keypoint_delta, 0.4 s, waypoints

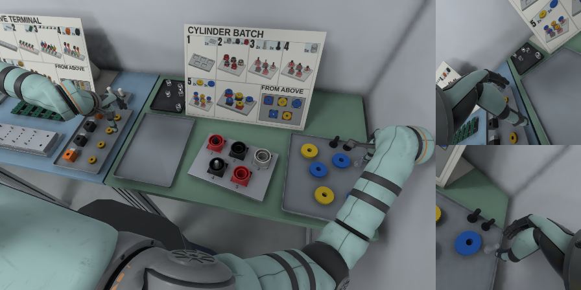R 373 589 341, 0 100 0, 54 0 84, 32, tips 12 17 104, 20 61 106, 5 62 105. L -344 531 465, 1 100 0, -5 0 -100, 76, tips 13 6 104, 17 -83 105, 3 -83 105. Base. Camera 661, -7 83 55, 100 8 0

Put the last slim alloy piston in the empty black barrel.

R498514500506500509494500490t500506500i500494500m500496501 L500500500497500505500500496t500500500i501500500m500500500 B500500500
